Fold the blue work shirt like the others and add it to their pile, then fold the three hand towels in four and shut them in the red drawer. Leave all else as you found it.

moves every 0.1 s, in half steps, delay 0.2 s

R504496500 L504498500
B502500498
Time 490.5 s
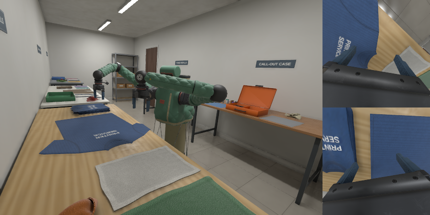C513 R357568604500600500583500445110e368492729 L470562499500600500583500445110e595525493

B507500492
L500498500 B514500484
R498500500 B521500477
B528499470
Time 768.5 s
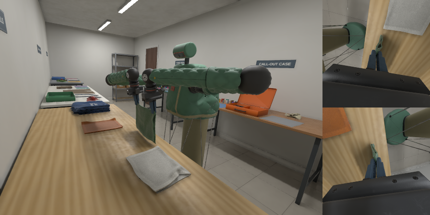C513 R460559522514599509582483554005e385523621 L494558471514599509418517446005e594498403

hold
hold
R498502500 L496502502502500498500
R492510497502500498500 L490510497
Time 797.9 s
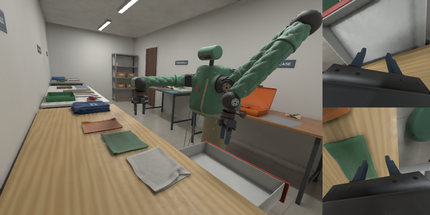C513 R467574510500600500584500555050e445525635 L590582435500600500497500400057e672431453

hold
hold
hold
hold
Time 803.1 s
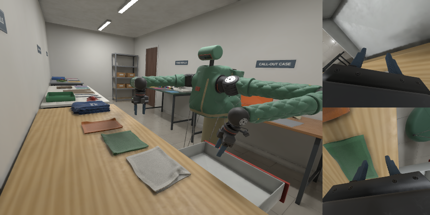C513 R467574510500600500584500555050e445525635 L581594429479595523480519404057e715515438

L448490521498516502500e439524468
L444488523498516502500
L439486526498518500500
L444482523496516498500e427514469
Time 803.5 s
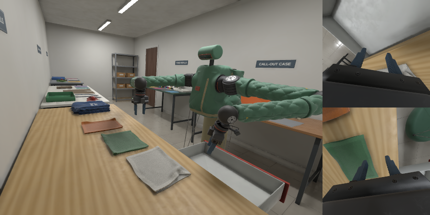C513 R467574510500600500584501555050e445525635 L569593432480595524469517407057e706520434

L452484522496514498500e434506474
L452478522494516499500e434504476
L454480520494516499500e436506478
L456478518494514499500e434500480
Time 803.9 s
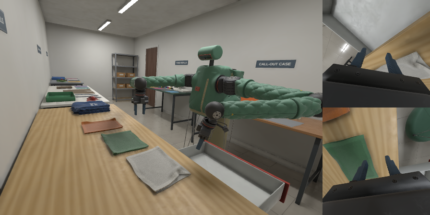C513 R467574510500600500584500555050e445526635 L557590437484596524458516411057e693523428

L458478518494514497500e436492480
L460476516494514497500e437492482
L460474516492512497500e435492484
L464474517492512497500e443486485
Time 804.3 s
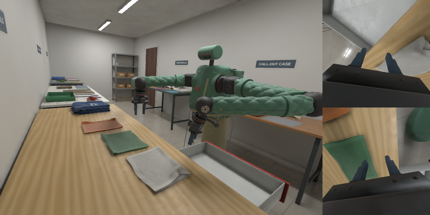C513 R467574510500600500584500555050e445525635 L547586440488597522448513415057e682522424

L466474515492512497500e445482487
L469472511492512497500e445484489
L471470511492510497500e447476489
L475476512490510497500e449482491
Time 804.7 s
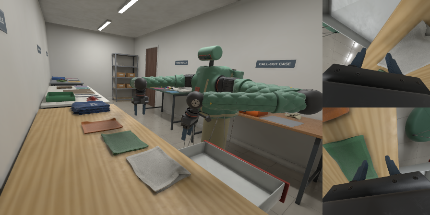C513 R467574510500600500584500555050e445526635 L541582443491598518442510419057e671519422

L475474512492510497500
L475474510492510497500
L479476508492508497500e456474496
L481476506492506497500e460468496
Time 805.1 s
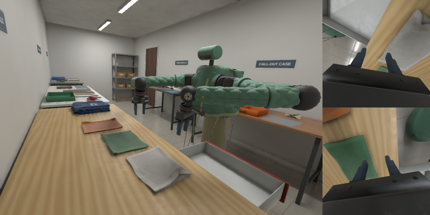C513 R467574510500600500584501555050e445525635 L535577444495599513436506423057e663515420

L483474506492506497500e458472498
L485478509492506497500e460480498
L487480507494506497500e464484499
L487480505494506499500e466488499
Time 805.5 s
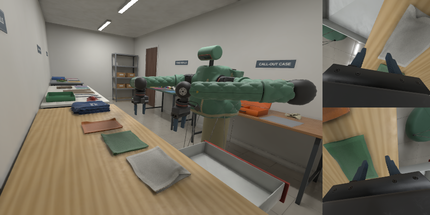C513 R467574510500600500584501555050e445526635 L530572446498600507432503427057e656509420

L489484505494504499500e470488499
L491484505496504498500e472486499
L491484505496504498500e472488499
L494486503e476492500
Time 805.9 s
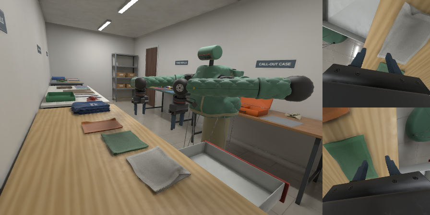C513 R467574510500600500584500555050e445525635 L527569446499600503429501429057e652505420

L496490504496502500500
L498492502
L500492504
L500494502
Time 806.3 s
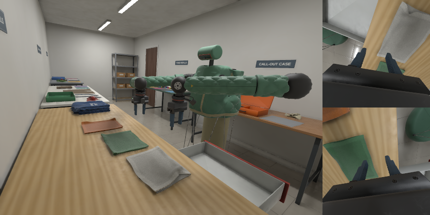C513 R467574510500600500584500555050e445525635 L526567446500600501428500431057e650502420

hold
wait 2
L502496504
B504499499
B510497497
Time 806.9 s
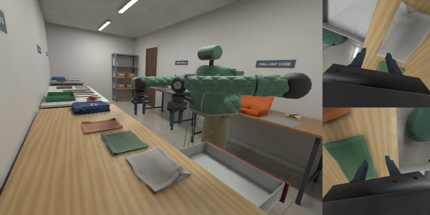C513 R467574510500600500584500555050e445525635 L526567446500600500428500431057e649502420

B516496495
B521495493
B524493491
B527492490
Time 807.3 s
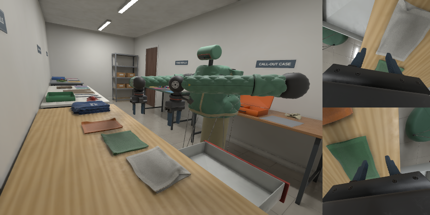C513 R463573510499600500584501554050e441526635 L521566446500600500427500432057e644502418

B528492490
B528493490
B527493491
L502496502 B524494492
